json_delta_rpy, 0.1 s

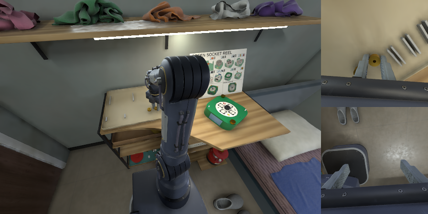R 328 -348 842, 0 0 -100, 0 -100 0, 110. L 52 543 799, 0 0 -100, 70 -71 1, 24. Base. Head 78 47. Camera -13 78 1309, 14 67 -73, 98 -20 0

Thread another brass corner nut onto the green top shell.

{"left": {"position": {"x": -0.6, "y": 0.5, "z": 8.5}, "grip": 0.00}}
